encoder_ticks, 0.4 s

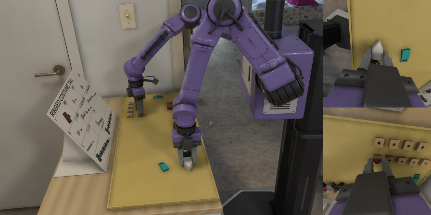R joints 116 12 34 76 -27 -65 30, 585 -136 827, 0 0 -100, 40 -91 0, 27. L joints 150 -4 4 134 12 -18 101, 360 222 813, 0 0 -100, 99 14 0, 35. Torso joints 686. Base. Camera 328 1081 1500, 11 -87 -48, -99 -8 -8
3371,2179,2437,2908,1745,1305,2388,27,3753,1998,2089,3572,2181,1838,3200,35,686,0,0,2048

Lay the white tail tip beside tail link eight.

3370,2179,2437,2908,1745,1305,2387,0,3752,1994,2094,3570,2185,1837,3204,46,686,0,0,2048
